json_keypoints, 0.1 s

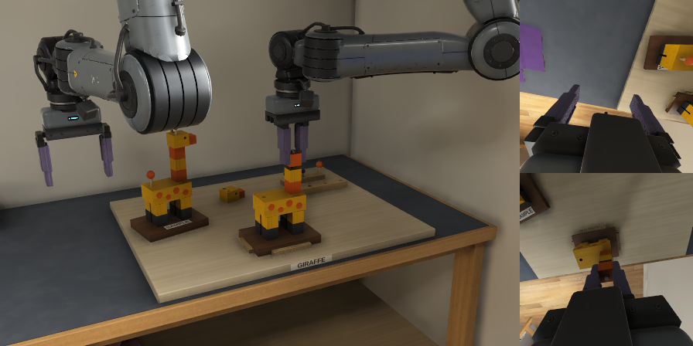R 233 -96 193, 0 0 -100, -4 -100 0, 24. L 320 300 200, 0 0 -100, 0 -100 0, 94. Base. Camera -684 421 522, 85 -41 -33, -44 -90 -2
{"right": {"points": [233.8, -95.9, 313.3, 234.1, -74.0, 193.3, 232.5, -118.0, 193.4]}, "left": {"points": [320.2, 300.1, 320.4, 320.2, 243.1, 200.4, 320.2, 357.1, 200.4]}, "base": [0.0, 0.0, 0.000]}

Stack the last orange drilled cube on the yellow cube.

{"right": {"points": [233.5, -95.9, 306.3, 233.9, -78.5, 186.3, 232.6, -113.5, 186.4]}, "left": {"points": [320.3, 300.1, 320.4, 320.3, 243.1, 200.4, 320.3, 357.1, 200.4]}, "base": [0.0, 0.1, 0.000]}
